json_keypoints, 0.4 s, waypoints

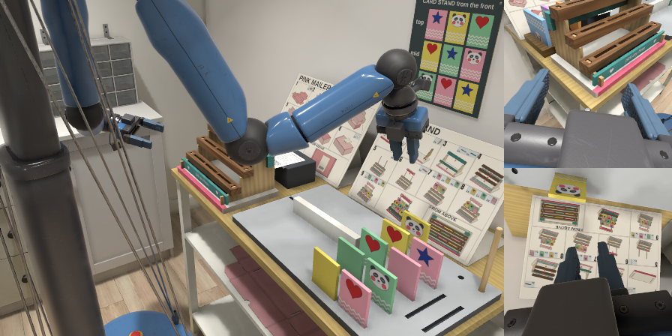R 519 -501 263, 39 -2 -92, -16 98 -8, 25. L 332 312 119, 60 -76 -25, -80 -57 -19, 94. Base. Camera -318 -932 666, 59 67 -44, 75 -66 -1
{"right": {"points": [473.2, -499.5, 374.2, 523.1, -523.7, 265.4, 515.7, -479.1, 261.6]}, "left": {"points": [259.7, 403.5, 149.3, 285.8, 280.0, 107.9, 377.2, 344.5, 130.1]}, "base": [0.0, 0.0, 0.000]}

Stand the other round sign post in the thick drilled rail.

{"right": {"points": [463.6, -638.9, 348.6, 516.1, -671.8, 243.4, 521.2, -626.7, 241.6]}, "left": {"points": [259.8, 403.5, 149.3, 285.9, 280.0, 107.8, 377.2, 344.5, 130.0]}, "base": [0.0, 0.1, 0.000]}
